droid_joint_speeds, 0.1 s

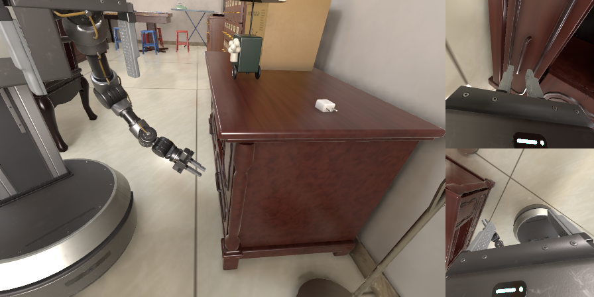R joints 133 -18 -120 76 -55 50 -172, 493 92 642, 0 0 -100, 0 -100 0, 110. L joints -32 14 7 81 15 4 128, 283 514 100, 79 38 -48, 35 35 87, 26. Torso joints 369. Camera 809 -21 720, -51 67 -55, 77 63 5

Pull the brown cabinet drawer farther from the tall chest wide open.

[0.00, -0.01, -0.01, -0.02, 0.00, 0.01, 0.00, 0.00, 0.13, 0.26, 0.01, -0.44, -0.33, 0.49, 0.29, 0.76, 0.000]
